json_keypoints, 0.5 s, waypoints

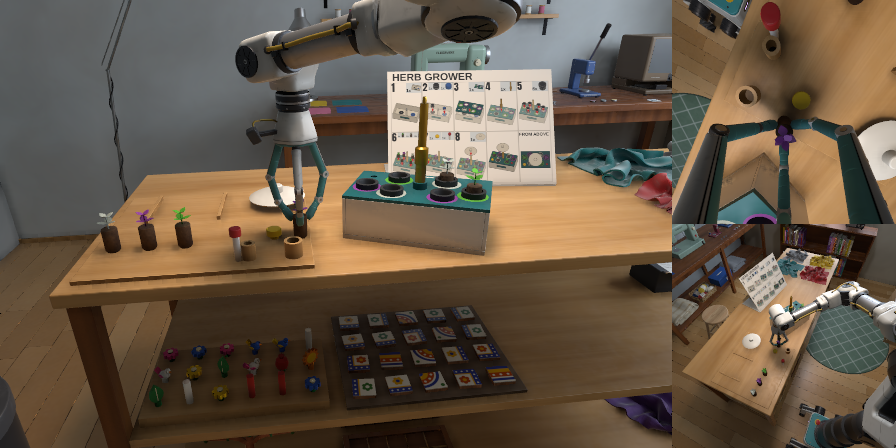R 533 -318 53, 0 0 -100, 100 0 0, 24, tips 0 -18 199, 16 9 199, -17 10 199. Base. Camera -301 -303 408, 91 -9 -41, -11 -99 -2
{"arm": {"points": [532.6, -317.7, 173.0, 510.4, -318.0, 53.1, 554.6, -318.0, 53.0], "thumb": [0.0, -17.9, 199.2], "index": [15.7, 9.3, 199.3], "middle": [-16.7, 9.6, 199.1]}, "base": [0.0, 0.0, 0.000]}

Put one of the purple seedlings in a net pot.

{"arm": {"points": [530.2, -320.3, 202.5, 515.9, -320.5, 82.5, 544.4, -320.6, 82.5], "thumb": [0.0, -13.9, 198.2], "index": [10.6, 5.8, 197.5], "middle": [-12.0, 6.8, 198.1]}}
